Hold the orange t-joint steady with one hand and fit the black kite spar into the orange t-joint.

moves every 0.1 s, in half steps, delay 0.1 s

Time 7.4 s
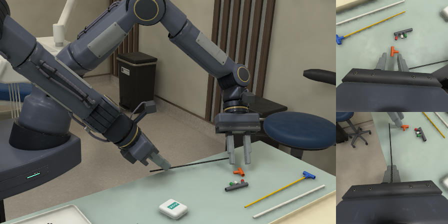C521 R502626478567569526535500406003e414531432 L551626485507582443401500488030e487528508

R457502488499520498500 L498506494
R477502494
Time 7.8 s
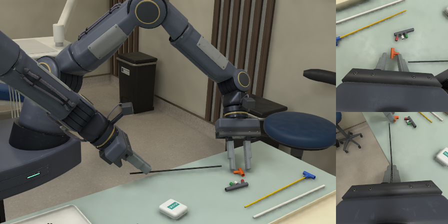C521 R492626475571569516521500402003e411533424 L551628484507582443401500488030e488529507

L497498499500500500470
hold
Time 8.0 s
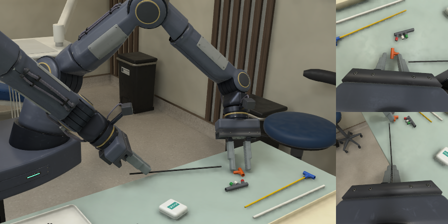C521 R492626475571569515521500402003e411533424 L551628484507582443401500488030e488529507

hold
hold
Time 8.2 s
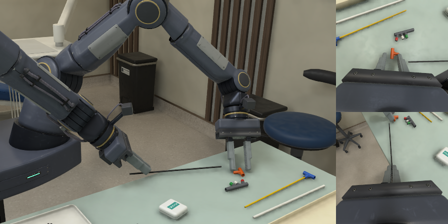C521 R492626475571569515521500402003e411533424 L551628484507582443401500488030e488529507

hold
hold
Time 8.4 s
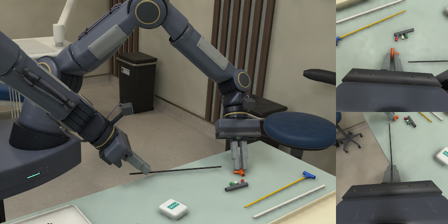C521 R492626475571569515521500402003e411533424 L551628484507582443401500488010e488529507

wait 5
R498500501
hold
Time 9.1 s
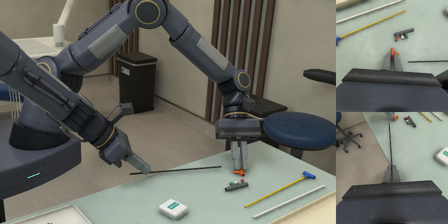C521 R492626475571569515521500402003e411533424 L551628484507582443401500488009e488529507

hold
hold
R502498499500504500500 L498496501
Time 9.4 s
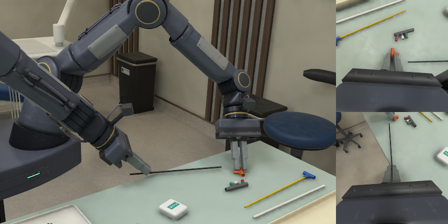C521 R492627475571569515521500402003e412533424 L551628484507582443401500488009e488529507

R506498500500506500500 L498496501499500503500
R513500500500510500500 L498494501499500504500
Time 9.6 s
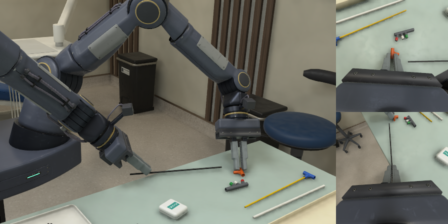C521 R492627475571569515520500402003e412533424 L551628484507582443401500488009e488529507

R515500500500512500500 L497494499499498504500
R515498500500510500500 L496494499
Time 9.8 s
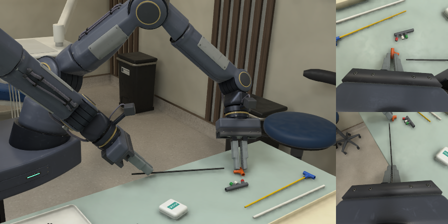C521 R494627475571569512517500401003e413533426 L552628484505582443401498488009e488530507

R510498499499506498500 L496494499499500503500
R504498501499504498500
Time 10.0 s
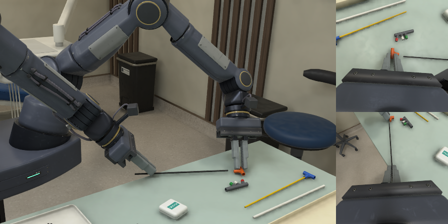C521 R496627475572569510513500401003e414533428 L552627484505582443401497487009e488529507

hold
hold
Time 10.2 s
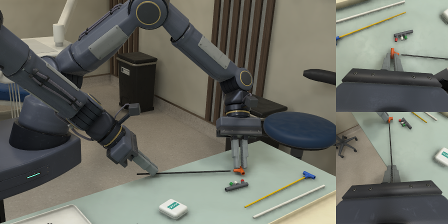C521 R497627475572568508512500401003e414534428 L551627483504582443401496488009e488530507

hold
R499498498
R504498499
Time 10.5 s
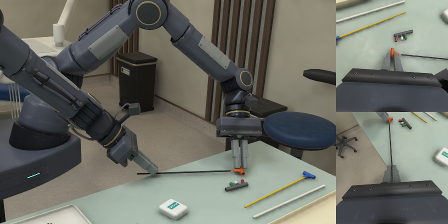C521 R497627475572568508511500401003e414533428 L551627483504582443401496488009e489530507

R504498501
R504498501
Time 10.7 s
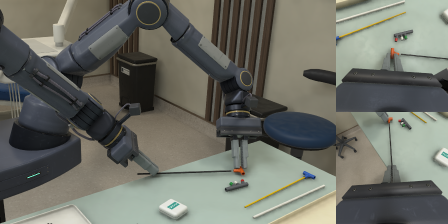C521 R497627475572568508511500401003e414534429 L551627483504582443401496488009e489530507

R504498501
R504498501
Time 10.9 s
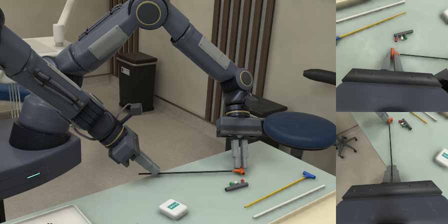C521 R498627475572569508511500401003e415534429 L551627483504582443401496488009e489530507

R503498501
R503498501
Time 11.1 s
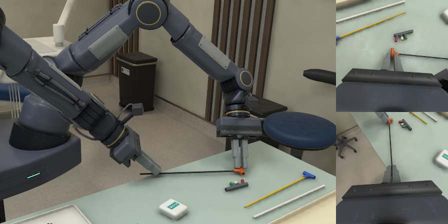C521 R499627475572568508511500401003e415534429 L551627483504582443401496488009e489530507

hold
hold
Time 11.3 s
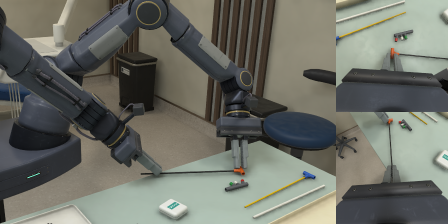C521 R499627475572568508511500401003e415534430 L551627483504582443401496488009e488530507

hold
R504498501
R509498501
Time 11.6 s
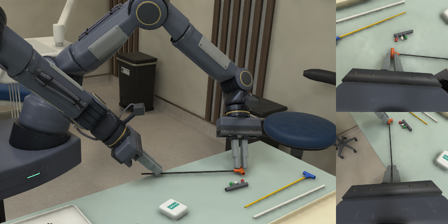C521 R499627475572568508511500401003e415534430 L551627483504582443401496488009e488530507

R511498501
R511498501
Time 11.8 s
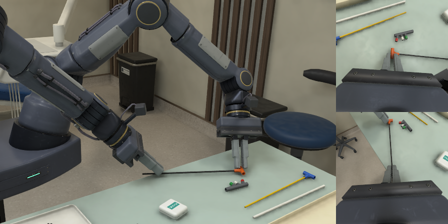C521 R500627476572569508511500401003e416534430 L552627484504582443401496487009e488530507

R511498501
R513498502
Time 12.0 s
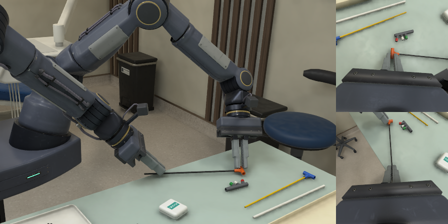C521 R501627476572569508511500401003e416534431 L552627484504582443401496487009e488530507

R513498502
R511496501
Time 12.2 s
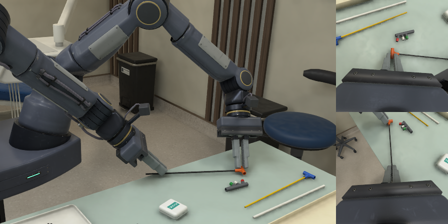C521 R502627476572569508512500401003e416534432 L552627484505582443401497487009e488530507

R511494501
hold
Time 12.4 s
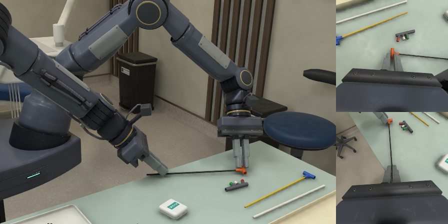C521 R503627476571569508512500401003e416534432 L553627484506582443401498487009e488530507

R503496501
R496496499
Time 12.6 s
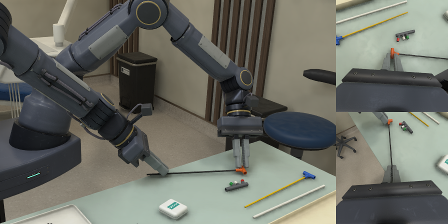C521 R503627476571569508511500401003e417534432 L553627484506582443401498487009e488530507

R491496499
R492496500
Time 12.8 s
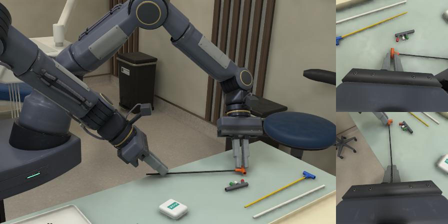C521 R503627476572569508511500401003e416534432 L552627484505582443401497487009e488530507

hold
hold
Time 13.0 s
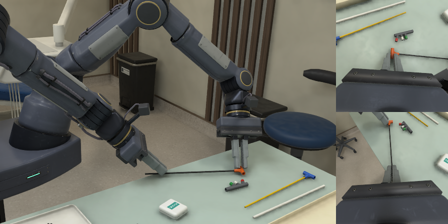C521 R502627476572569508511500401003e416534431 L551627483504582443401496488009e488530507

R497500499
hold
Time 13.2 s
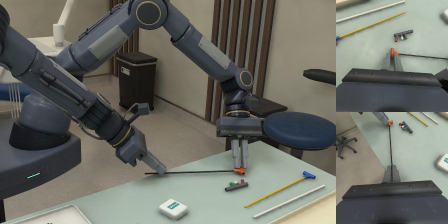C521 R502627476572569508511500401003e416534431 L551627483504582443401496488009e488530507

hold
R503498501
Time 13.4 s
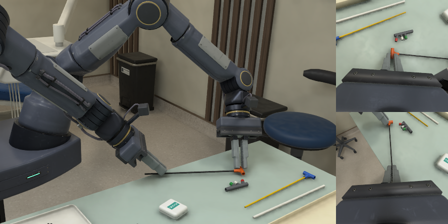C521 R502627476572568508512500401003e416535431 L551627483504582443401496488009e488530507

R507498502
R511496501
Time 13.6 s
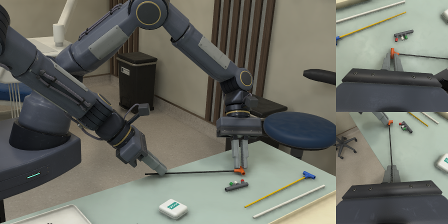C521 R502627476572569508512500401003e416535431 L552627484504582443401496487009e488530507

R513496500
R513496502
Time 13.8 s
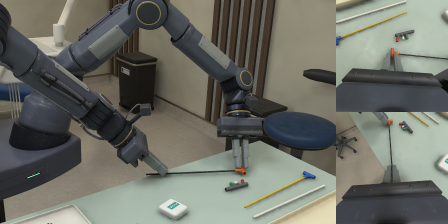C521 R503627476572569508512500401003e416535432 L552627484505582443401497487009e488530507

R509496503
R509494501
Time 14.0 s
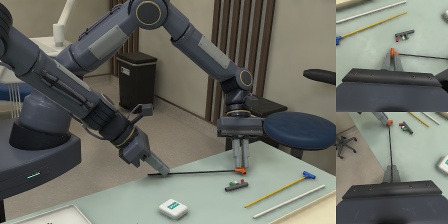C521 R504627476572569508512500401003e417535432 L552627484505582443401497487009e488530507

R509494501
hold
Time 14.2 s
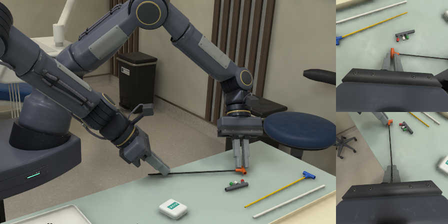C521 R504627476571569508511500401003e417535433 L553627484506582443401497487009e488530507

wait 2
R502494499
R497494499
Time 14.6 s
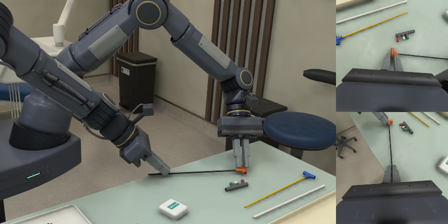C521 R504627476571569508511500401003e417535433 L553627484506582443401498487009e488530507

R493496498
R491496499
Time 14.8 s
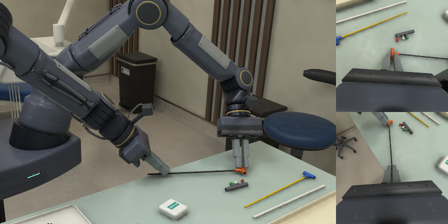C521 R504627476572569508512500401003e417535432 L552627484505582443401497487009e488530507

R492498500
R492498500
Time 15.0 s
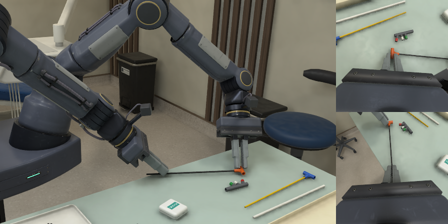C521 R503627476572569508512500401003e416535431 L551627483504582443401496487009e488530507

hold
hold
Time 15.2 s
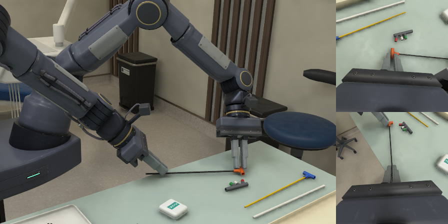C521 R503627476573568508511500401003e416535431 L551627483503582443401496488009e488530507

hold
R498502501 L501500502
R500506500500500500519 L501504502502498499517
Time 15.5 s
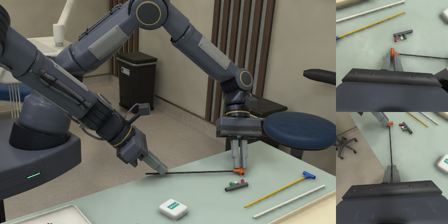C521 R502627476573568508511500401003e416535431 L551627483503582442401496488009e489530507

L500504500
R497500499
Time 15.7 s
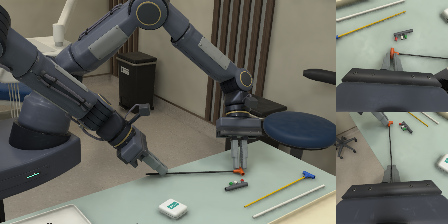C521 R503628476573568508512500401003e417536431 L551628484504582443401496487009e489530507

hold
hold
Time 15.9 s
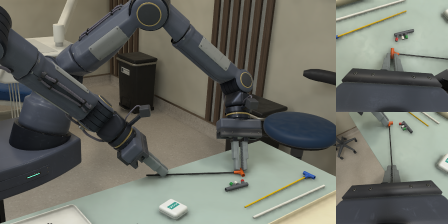C521 R503628476573568508511500401008e417536431 L552628483504582443401496487010e489530507

hold
L496496501
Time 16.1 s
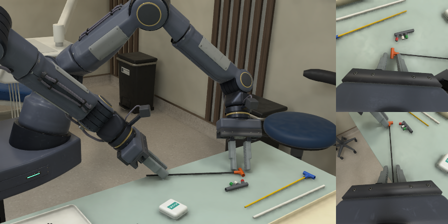C521 R503628476573568508511500401022e417536431 L552628484504582443401496487026e489530507

R492490500 L497490503
R485480498 L496478508
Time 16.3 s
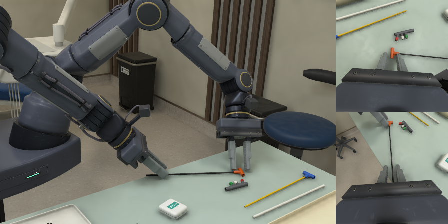C521 R503628476573568508511500401022e417536431 L552628484504582443401496487026e489530507

R474466498 L498462515
R465452496500500500529 L500446521500500500529
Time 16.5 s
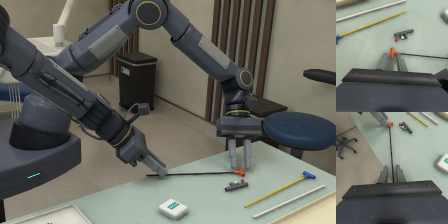C521 R502626476573568508511500401022e416534431 L552626484504582443401496487026e488529507

R459436496 L504430526
R453426496 L507418529
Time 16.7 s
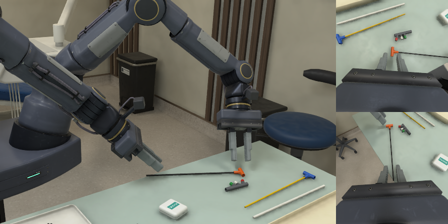C521 R499623475573568508511500401022e412530430 L552623486504582443401496487026e486527509

R455430495 L506420525
R461438495 L507430521
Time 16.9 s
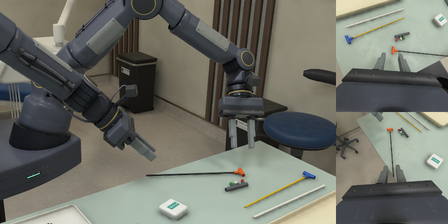C521 R495616475573568508511500401022e406523430 L553615489504582443401496487036e484524511

R472454496 L507450515
R480470498 L503468510e498500501
